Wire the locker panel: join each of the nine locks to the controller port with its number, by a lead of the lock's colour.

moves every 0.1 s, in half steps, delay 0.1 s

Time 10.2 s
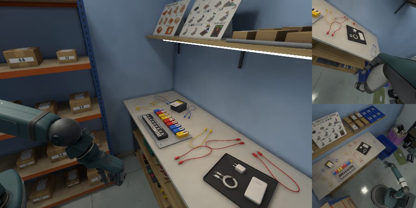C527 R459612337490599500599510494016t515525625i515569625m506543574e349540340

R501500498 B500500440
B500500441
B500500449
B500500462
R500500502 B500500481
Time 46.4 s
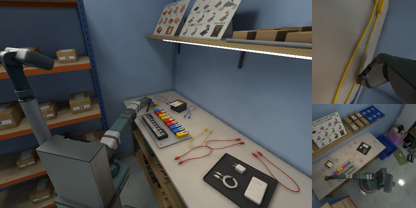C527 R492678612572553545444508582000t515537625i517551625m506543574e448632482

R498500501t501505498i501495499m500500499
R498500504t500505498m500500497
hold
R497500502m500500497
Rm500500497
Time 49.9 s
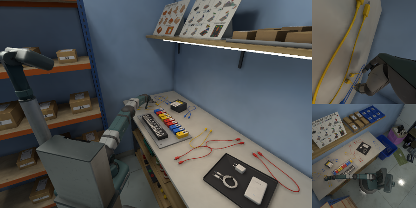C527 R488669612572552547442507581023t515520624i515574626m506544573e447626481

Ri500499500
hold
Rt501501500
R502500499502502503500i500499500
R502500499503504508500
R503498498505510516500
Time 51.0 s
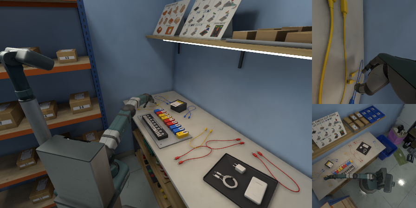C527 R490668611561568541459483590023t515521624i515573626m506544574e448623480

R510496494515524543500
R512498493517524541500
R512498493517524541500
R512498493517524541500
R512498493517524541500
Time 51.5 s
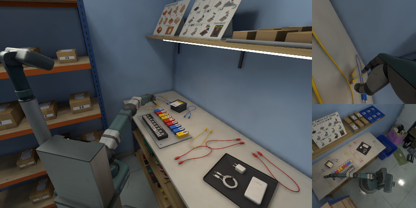C527 R492668609540582540492460591023t515521624i515573626m506544574e450620479

R512500490516522540500
R511500491513520536500
R510498494513518532500
R507500496509512522500
R503500498506508513500
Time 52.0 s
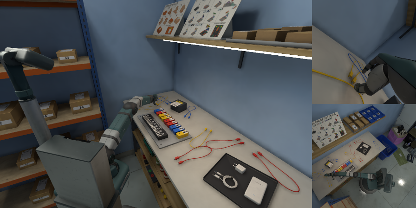C527 R494668607519587546525450583023t515521624i515573626m506544574e452617477

R502500499503504508500
R502500499
hold
hold
Rt505492501i502503500m499497499
Rt504486501i502508501m499500503
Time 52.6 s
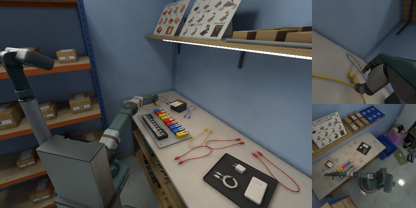C527 R495668607516587547529450582023t515520624i515573626m506544574e453617477

Rt503489501m499501504
Rt503486500i503507501m500501504
Rt503486499i503508500m500501504
Rt503486499i503507500m500501504
Rt503488498i501507500m500502504
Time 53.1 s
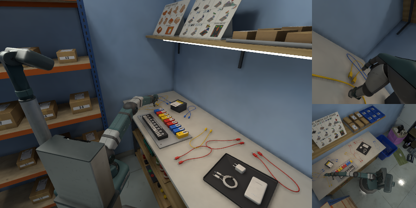C527 R495668607517587547529450582049t522500625i520584627m506544579e453617477

Rt503490498i501507499m500502504
Rt503490497i500507499m500502504
Rt503492498i501507499m500502504
Rt503492498i501507499m500502504
Rt502492497i500506499m500502504
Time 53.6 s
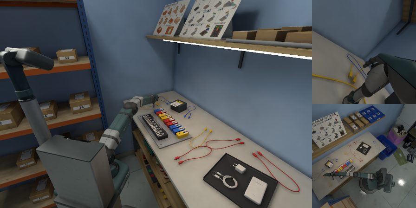C527 R495668607517587547529450582072t526484622i521595626m506547585e453617477

Rt503493497i500505499m500502503
Rt513506501i501510497m499503508
Rt543541496i502523490m499516525
Rt552579480i504532482m500562535
Rt528602460i503529480m504590515
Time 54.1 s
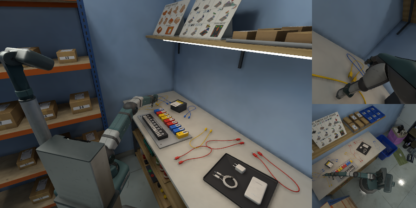C527 R495668607517587547529450582071t557499620i523615619m506556606e453617477

Rt487590458i503519484m498586487
hold
Ri501507493
Rt489506498m499505495
Rt496502500i499498503m499498502
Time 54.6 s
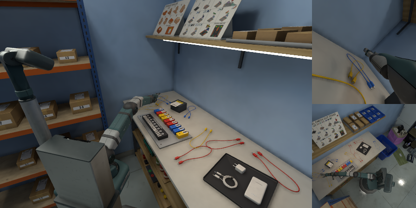C527 R495668607517587547529450582030t558603575i526642598m505652604e453617477

Ri498498503m499494506
hold
Ri498498503m500494506
Ri499496504m500494506
Ri499496504m500494505
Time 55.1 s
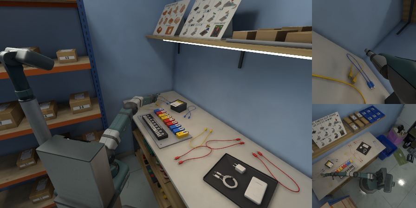C527 R495668607517587547529450582024t556604575i524640602m504646610e453617477

Rm500493505
Ri500498502m500494504
Ri500498502m500493505
Ri500498502m500494504
Ri500497502m500495503
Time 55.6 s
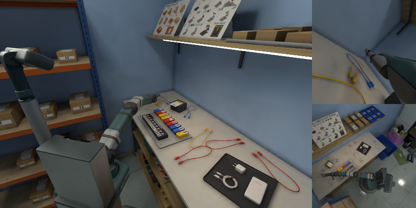C527 R495668607517587547529450582017t556604575i524635606m504635618e453617477

Ri500497503
Rm500498501
R500502500i500498502m500498501
R501508502498500501500i500496503m500498501
R502518503494500502500i499495504m500498501
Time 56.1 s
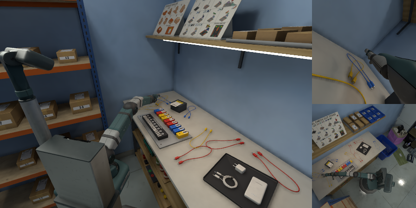C527 R495669607516587547529450582012t556604575i524632609m504631621e453617477

R505526504492500503500i499496503
R506530506492500503500i500497502
R507534507490500504500i500496503m500499500
R507534507490500504500
R506528506492500503500i500497502m500499500
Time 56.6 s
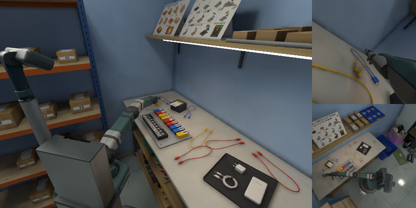C527 R496677608514591539530458586008t556604575i523626614m504628622e454626479

R503520505494500502500i500495503m500498501
R501512502497500502500i500495503
Rm500498501
Ri499497502
Ri499497502m500499500
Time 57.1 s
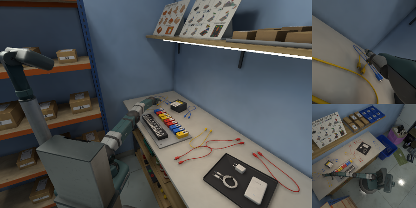C527 R496681609513592536531462587004t556604575i523620618m504626623e454636481

Ri499496502
R498502501499498498500m500499500
R495502503500496496500i500498501m500499500
R489506505500494493500m500498500
R485506507499492491500
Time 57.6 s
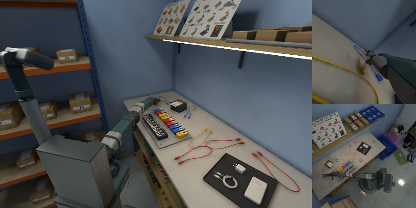C527 R496681609514592536529461588001t556604575i522615620m504624623e454637481

R484508508498490489500m500498500
R484510508500490488500m500497501
R487508506499492491500
R492504503498496494500m500497500
Rm500498500
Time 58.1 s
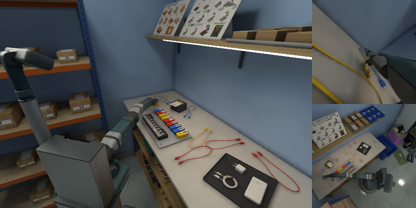C527 R492683611520591536518460590000t556604575i522615620m504621624e452638482

Rm500498500
Rm500498500
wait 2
R499506503502500499500
R500512504504500500500
R500516504506500498500
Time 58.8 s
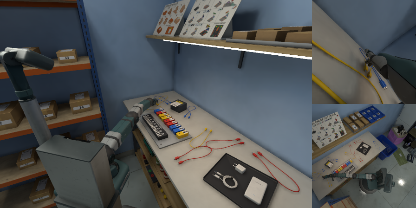C527 R492683611521591536518460590000t556604575i522615620m504617624e452639482

R500516500506500498500
R498510494
R495504484502500499500
R493500478
R491500475
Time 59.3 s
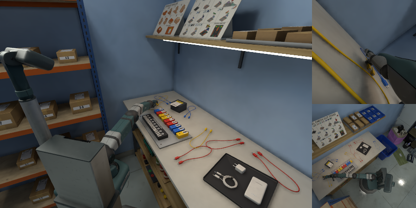C527 R491687611522589540517456588000t556604575i522615620m504617623e452633481

R487500472
R484500470
R484500470m500499500
R484500470498498501500
R485500472
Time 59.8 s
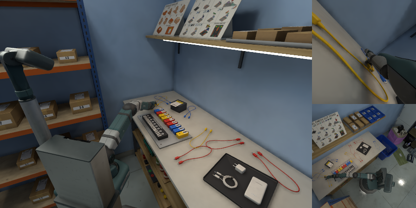C527 R488687604522589541517456588000t556604575i522615620m504617623e451618478

R487496475m500500501
R493482488m501500501
R500468500
R503468505
R503474505500500500500
